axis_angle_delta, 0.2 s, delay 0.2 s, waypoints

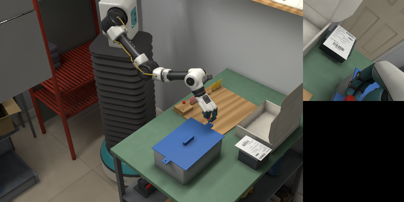R 628 -459 1022, -1 0 -100, 86 -51 -1, 10, tips 15 33 124, 24 58 125, 6 58 125, -10 42 56, -22 42 51. Base. Camera 865 -1920 2321, -27 73 -63, 95 31 -5

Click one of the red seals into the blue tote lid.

position: 0.2 0.1 -0.5; rotation: -0.02 -0.97 0.24 0.5; gripper: 0.0; thumb: 0.1 1.5 -0.4; index: -0.1 -0.9 -0.3; middle: -0.1 -0.8 -0.3; ring: 0.0 0.0 0.0; little: 0.0 0.0 0.0
base: 0.0 0.0 0.0
